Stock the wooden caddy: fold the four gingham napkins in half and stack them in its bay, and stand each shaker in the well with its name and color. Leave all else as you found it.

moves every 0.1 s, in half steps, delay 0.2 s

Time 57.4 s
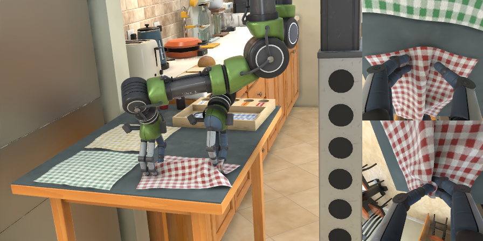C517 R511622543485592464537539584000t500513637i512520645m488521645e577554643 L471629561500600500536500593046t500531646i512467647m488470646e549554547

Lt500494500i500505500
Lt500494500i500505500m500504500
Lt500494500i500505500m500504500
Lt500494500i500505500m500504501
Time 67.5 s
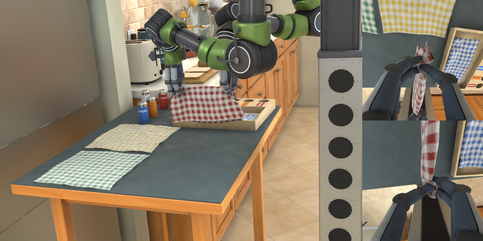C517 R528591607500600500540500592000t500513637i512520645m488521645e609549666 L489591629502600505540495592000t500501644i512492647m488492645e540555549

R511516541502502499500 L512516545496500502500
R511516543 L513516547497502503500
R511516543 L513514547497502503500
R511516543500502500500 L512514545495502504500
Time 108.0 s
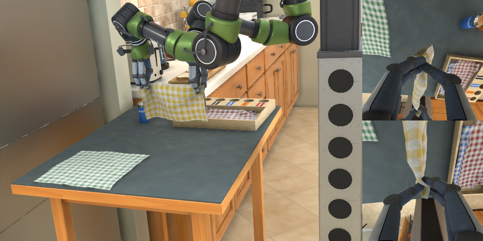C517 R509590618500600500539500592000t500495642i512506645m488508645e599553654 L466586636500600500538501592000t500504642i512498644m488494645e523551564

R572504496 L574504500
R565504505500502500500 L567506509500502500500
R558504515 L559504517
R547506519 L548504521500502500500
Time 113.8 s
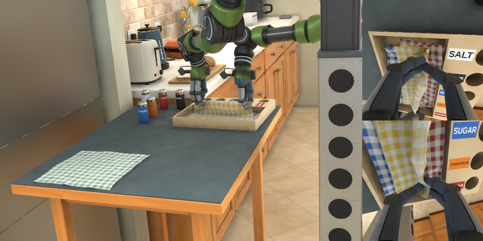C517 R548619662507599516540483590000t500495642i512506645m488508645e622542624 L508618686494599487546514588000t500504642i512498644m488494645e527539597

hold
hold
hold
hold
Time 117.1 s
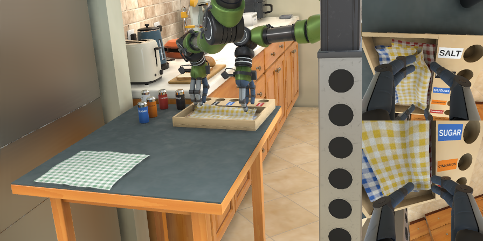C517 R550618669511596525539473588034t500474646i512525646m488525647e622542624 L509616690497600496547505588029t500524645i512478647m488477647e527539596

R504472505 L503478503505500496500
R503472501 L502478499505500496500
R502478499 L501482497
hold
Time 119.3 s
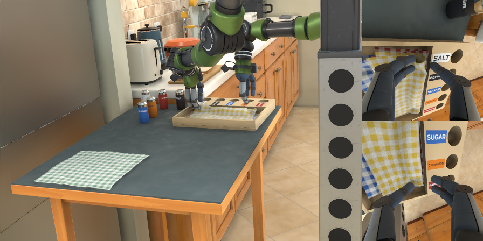C517 R551612670512595528539469587034t500474646i512525646m488525647e623541623 L506619691514594530540467585029t500524645i512478647m488477647e525545585

L510500520
L510500518
L506496515
L506492508
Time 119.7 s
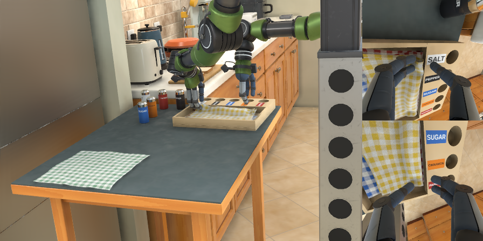C517 R551612670512595528539469587034t500474646i512525646m488525647e623541623 L507620695516593533540463584029t500524645i512478647m488477647e524543589

L503484503496500502500
L503474501493498503500
L502468499487498505500
L503466497485498506500
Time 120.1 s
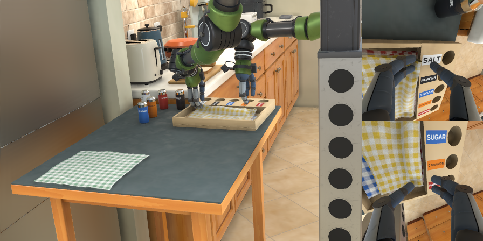C517 R551612670512595528539469587034t500474646i512525646m488525647e623541623 L508619697515593532540464585029t500524645i512478647m488477647e524542590

L502464495486498508500
L500466496490498506500
L500470494492498506500
L500478496
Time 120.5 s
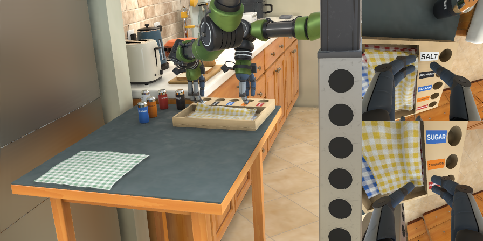C517 R551612670512595528539469587034t500474646i512525646m488525647e623541623 L508614697511596525540473588029t500524645i512478647m488477647e525543590

L500484496
L501492497498500501500
hold
hold
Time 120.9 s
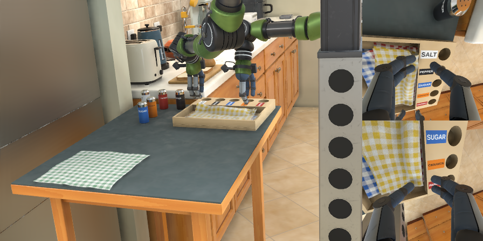C517 R551612670512595528539469587034t500474646i512525646m488525647e623541623 L508610696510597522540476589029t500524645i512478647m488477647e526543589

L501498497
hold
hold
R500498494t500491500i500508500m500508500 L500496494t500508500i500491500m500492500
R495496489t500487500i500513500m500513500 L497494488t500516500i500484500m500484500
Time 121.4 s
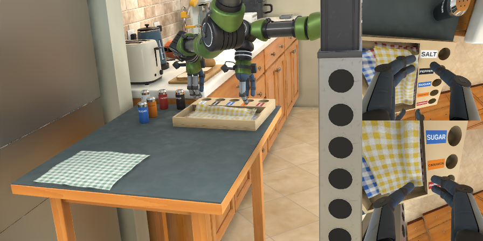C517 R551612670512595528539469587034t500474646i512525646m488525647e623541623 L508610696509597522540476589029t500524645i512478647m488477647e526543590

R490492480496500502500 L492492480i500485500
R486488471494500502500 L488488470498498501500
R479484461491500504500 L480484458
R473480451489500505500 L475480445496498502500
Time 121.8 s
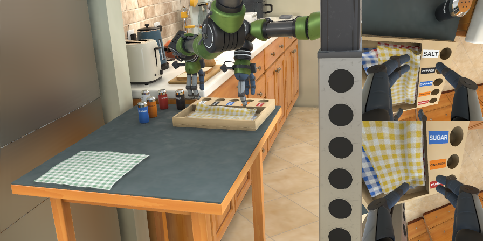C517 R550611668512596527539471587058t500462646i512537646m488537647e624541626 L507609694509597522540477589058t500538645i512464647m488463647e526544587

R465476441488500507500 L466476434496500502500
R458474431488498507500 L459474424494500502500
R450474421485498506500 L451476414494500502500
R442478414485498506500 L444480407494498502500
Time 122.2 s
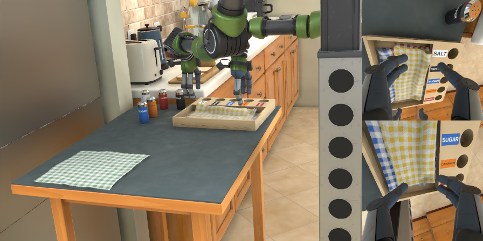C517 R544608659508597521539477589060t500461646i512538646m488538647e627542633 L501605684508598520539479589060t500539645i512462647m488462647e527547580

R436484410485500506500 L436486399
R430488406487500505500 L429488393
R428492406489500505500 L425492393
R424494406489500505500 L418492393
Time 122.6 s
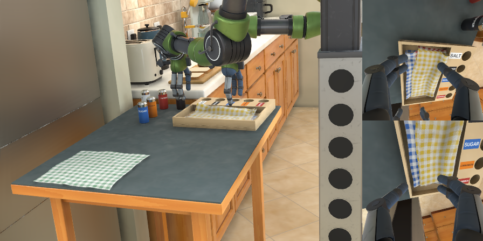C517 R535605647506599514539485591060t500461646i512538646m488538647e625544644 L492603670507598518539481590060t500539645i512462647m488462647e527550572

R423494409489500505500 L413494395
R421494409491500504500 L410494399
R420494412491500504500 L408494400
R416494414491500504500 L407496402
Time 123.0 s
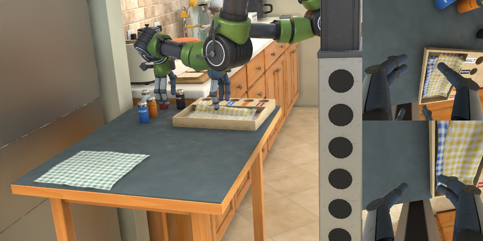C517 R522604631503600508540491591060t500461646i512538646m488538647e614549654 L478602653507598518539481590060t500539645i512462647m488462647e527552564

R414496414491500504500 L405496403
R413496415492500506500 L406496405
R413498415493500505500 L406496405497500499500
R413498415493500503500 L407498407
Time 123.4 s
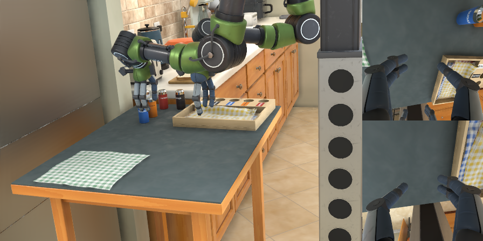C517 R507604617502600504540496592060t500461646i512538646m488538647e598553654 L462601637507598518539481590060t500539645i512462647m488462647e523552561

R411498418 L406498409
R408498419496500502500 L407500413496500502500
R406500420 L408500415
R404502421 L406500416494500502500
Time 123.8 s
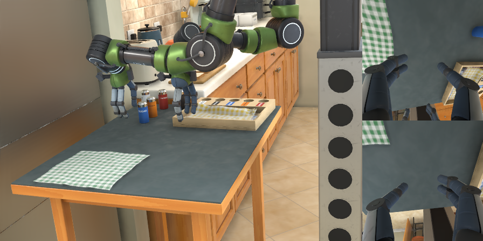C517 R490604601500600501540499592060t500461646i512538646m488538647e577555648 L444601619508598517539481590060t500539645i512462647m488462647e512549560

R402502422 L407500417
R401502424 L405502418
R402504426 L407502422496500502500
R403504430 L410502425
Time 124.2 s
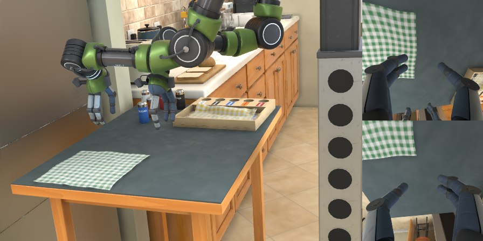C517 R473605588500600501540499592060t500461646i512538646m488538647e559551639 L428602605507599515539483591060t500539645i512462647m488462647e501544558

R410504436 L416502433497500503500
R417504441 L425502440497500503500
R428504452 L435502449
R437502459 L445502458496500502500
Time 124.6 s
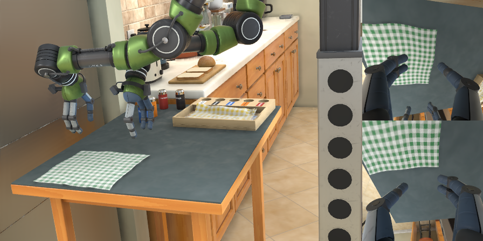C517 R457606576501600501540499592060t500461646i512538646m488538647e542544630 L413603593506599514539484591060t500539645i512462647m488462647e487536556

R450502469 L456500467
R461500475 L466500475
R473500483 L475498482
R483498490 L485498489
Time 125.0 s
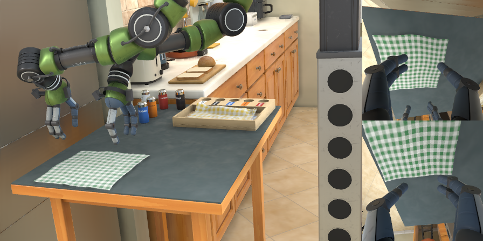C517 R447607570500600501540499592060t500461646i512538646m488538647e531536624 L404603587506599513539486591060t500539645i512462647m488462647e477529554

R493498494
R499498498
hold
hold
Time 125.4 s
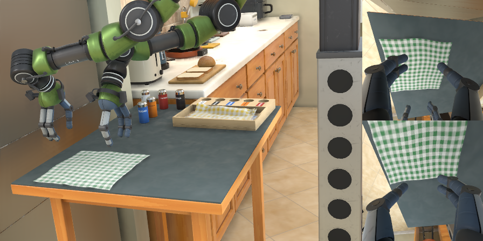C517 R444607569500600500540500592060t500461646i512538646m488538647e528533623 L401604585506599513539486591060t500539645i512462647m488462647e474526554

hold
hold
R503498503
R504498505 L506496504
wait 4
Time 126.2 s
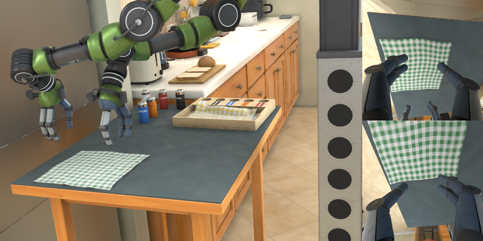C517 R445607569500600500540500592060t500461646i512538646m488538647e528533623 L402603586506599513539486591060t500539645i512462647m488462647e475526554

hold
R503504501e496504500 L504504500e494500500
R503520501e496518500 L504520500e494516500
R503540503e496536500 L504538500e494532500
R503556503e495546498 L503556501e490540502
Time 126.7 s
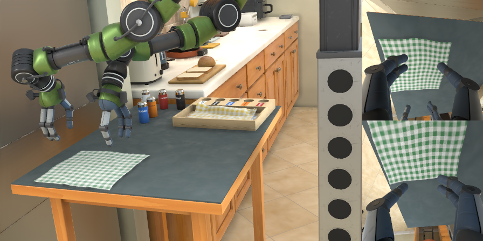C517 R445608569500600500540500592060t500461646i512538646m488538647e528534623 L402605586506599513539486591060t500539645i512462647m488462647e475527554

R503562501e495550498 L503562501e488542503
R503558501e495550498 L503560501e490544502
R503554501e495550498 L503552501e494548502
R503544501e497552499 L505542502e498554501
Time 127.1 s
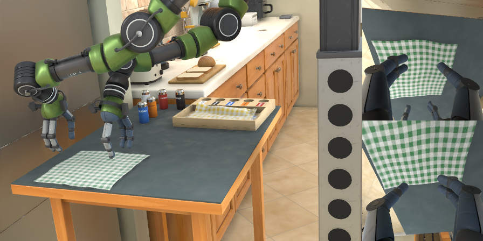C517 R445617569500600500540500592060t500461646i512538646m488538647e528540623 L402614586506599513539486591060t500539645i512462647m488462647e474533554

R504530500e498544501 L505528502e501544502
hold
hold
R503498501
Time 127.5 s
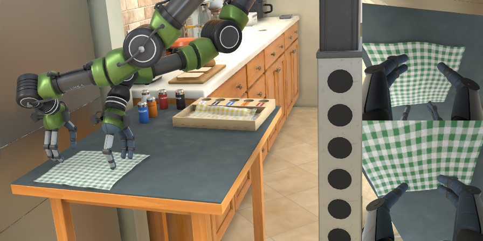C517 R445624569500600500540500592060t500461646i512538646m488538647e528551623 L402621586506599513539486591060t500539645i512462647m488462647e475543554

L504498500
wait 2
R503502503
R503508503502500499500
R503514503
R501516502
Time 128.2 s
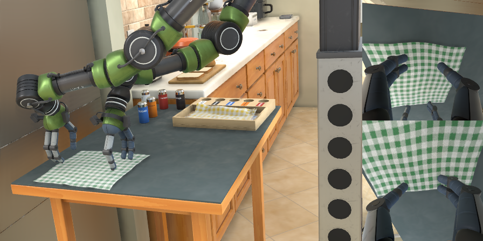C517 R445624569500600500540500592060t500461646i512538646m488538647e528551623 L402621586506599513539486591060t500539645i512462647m488462647e475543554

R503518503502498499500
R501514502
R503510501
R503504501502500499500
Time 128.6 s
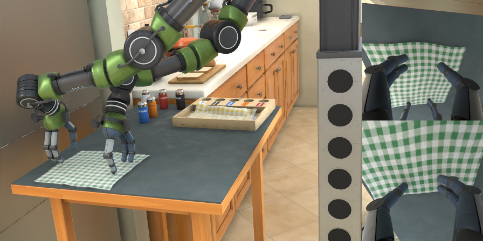C517 R445627569501600501540499592060t500461646i512538646m488538647e527549622 L402621586506599513539486591060t500539645i512462647m488462647e475543554

hold
Rt500499500
hold
hold
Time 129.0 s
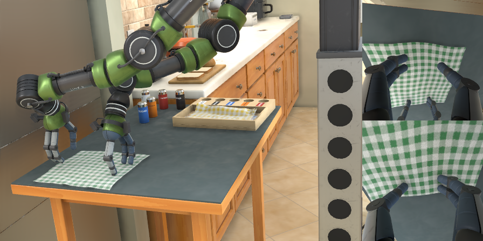C517 R445629569501600502539497592060t500461645i512538646m488538647e526548622 L402621586506599513539486591060t500539645i512462647m488462647e475543554

R503502503t500508500i500492500m500492500
Rt500504500i500497500m500497500
Rt500515497i500489498m500489498
Rt500528491i500480495m500480495
Rt500536486i500473492m500472492
R503500501t500530487i500475492m500475492
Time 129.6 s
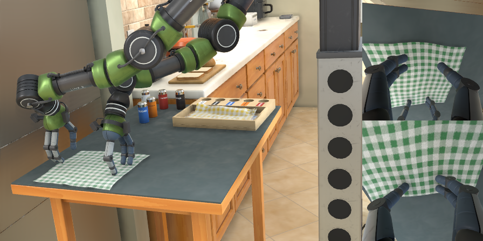C517 R445629569501600502539498592045t500468644i512531646m488531646e526548622 L402621586506599513539486591060t500539645i512462647m488462647e475543554

Rt500486507i500508504m500508504
hold
Rt500471512i500518507m500520507
Rt500487504m500511503
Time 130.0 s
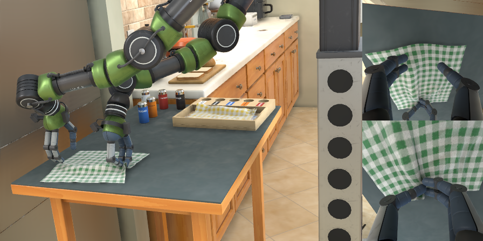C517 R445629569501600503539497592006t500490639i512513642m488514643e525548622 L402621586506599513539486591060t500539645i512462647m488462647e475543554

Rt500490502m500507501
Rt500492501i500501500
Rt500492501
Rt500492501
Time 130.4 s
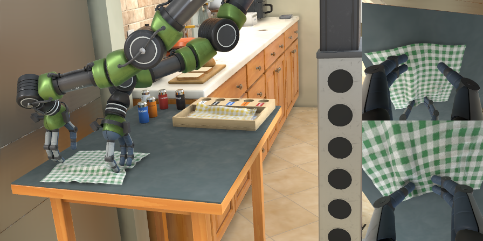C517 R445629569501600502539498592035t500475645i512526647m488527647e526548622 L402621586506599513539486591060t500539645i512462647m488462647e475543554

hold
Rt500492502m500501500
hold
Rt500494502i500499500
R504504500498500501500t500503501i500495500m500495500
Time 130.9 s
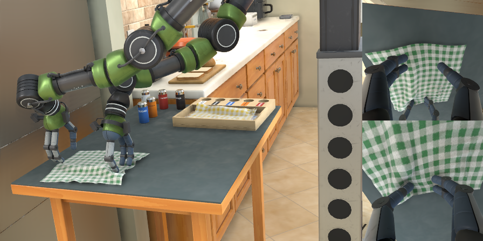C517 R444629569501600502539498592037t500473645i512526647m488528647e526548622 L402621586506599513539486591060t500539645i512462647m488462647e475543554

R504504500496500502500t500505500
R505504502496500502500t500505500i500495500m500495500
Rt500506500i500495500m500495500
Rt500508498i500494499m500494499
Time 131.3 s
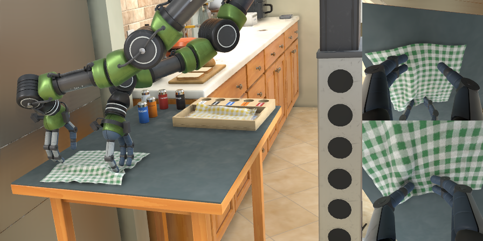C517 R444629569500600501539499592032t500475646i512522647m488526647e526549622 L402621586506599513539486591060t500539645i512462647m488462647e475543554

Rt500520492i500484495m500483495
Rt500529485i500476490m500474491
Rt500520490i500482493m500480493
Rt500507498i500492498m500492498
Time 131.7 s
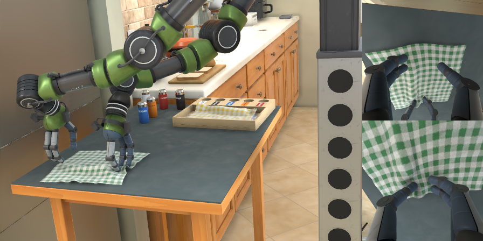C517 R445629570500600500539499592010t500488642i512513645m488517645e527549622 L402621586506599513539486591060t500539645i512462647m488462647e475543554

Rt500499503i500499501m500498501
Rt500496504i500502502m500501502
Rt500495504i500502502m500502502
Rt500495503i500503502
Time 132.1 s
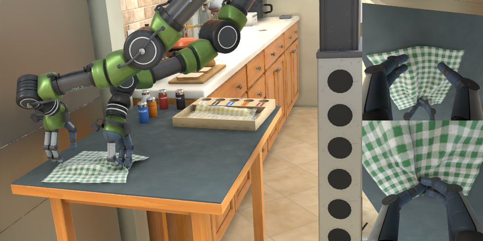C517 R445629569500600500539500592000t500496640i512505643m488509643e527549622 L402621586506599513539486591060t500539645i512462647m488462647e475543554

Rt500496503i500503502m500503502
Rt500496502i500503502
Ri500503502
hold
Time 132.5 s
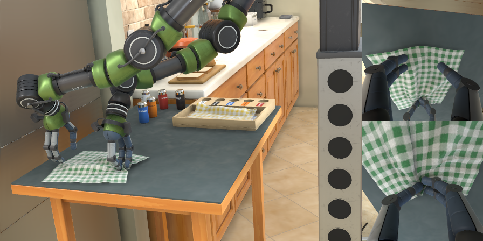C517 R445629569500600500539500592000t500491643i512507644m488510645e527549622 L402621586506599513539486591060t500539645i512462647m488462647e475543554

Rt500498501
Ri500502501
Rt500501500i500499500m500500501
Rt500506498i500496499m500496499
Rt500511495i500491497m500492497
R503500501t500512494i500491496m500491496
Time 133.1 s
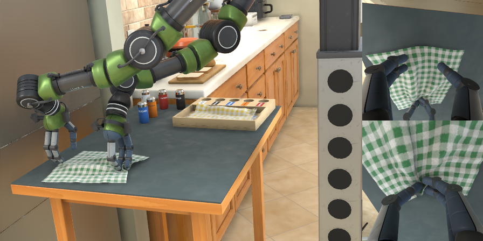C517 R445629569500600500539500592000t500491644i512507645m488510645e527549622 L402621586506599513539486591060t500539645i512462647m488462647e475543554

Rm500492497
Rt500509496i500491497
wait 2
R503498501i500491496
R503496501498500501500
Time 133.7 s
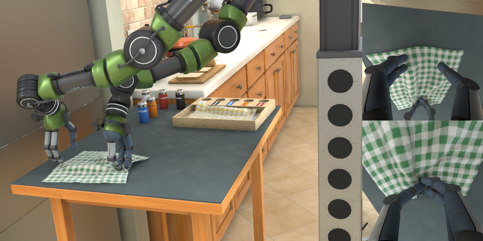C517 R445629569500600500539500592000t500495642i512506645m488507644e527549622 L402621586506599513539486591060t500539645i512462647m488462647e475543554

R503494501496500502500
R503490501493500503500
R505486502491500504500t500509496
R505482502491500504500
R505482502491500504500
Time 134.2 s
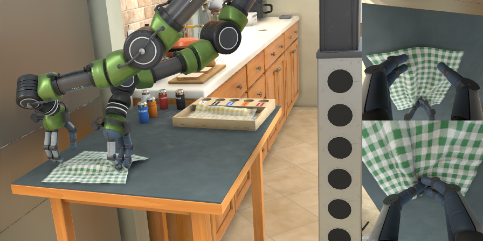C517 R445628569499600497539503592000t500495642i512506645m488507644e528551624 L402621586506599513539486591060t500539645i512462647m488462647e475543554

R505482502491500504500m500492497
R505484502491500504500
R503482501491500504500
R503484503491500504500t500510495
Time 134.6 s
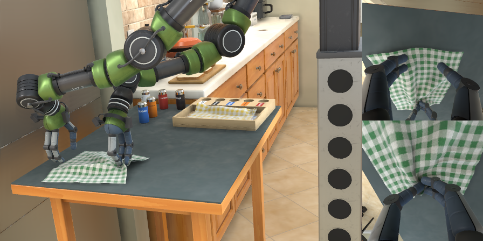C517 R445625569496600492539509592000t500495643i512506645m488507645e531554626 L402621586506599513539486591060t500539645i512462647m488462647e475543554

R503488503493500503500
R503490503
hold
hold
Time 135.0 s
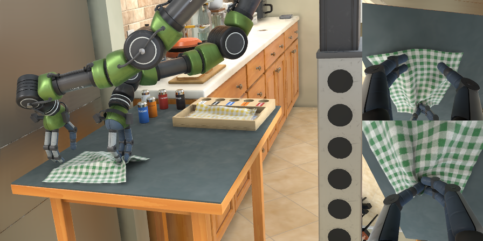C517 R445623569495599488539513591000t500495643i512506645m488507645e533555628 L402621586506599513539486591060t500539645i512462647m488462647e475543554

hold
L506500498498500501500
L506502493496500502500
L509508490493498503500
L510514487489498505500
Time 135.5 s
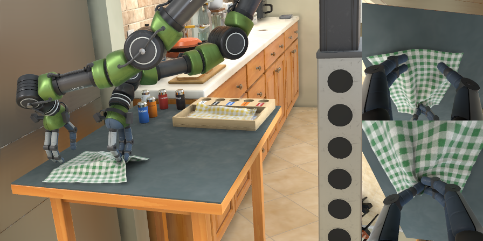C517 R445623569495599488539513591000t500495643i512506645m488507645e533556628 L402621586505599512539487591060t500539645i512462647m488462647e475544554

L512520488487496505500
L510522494485496506500
L512524497485496506500
L509522501489498505500
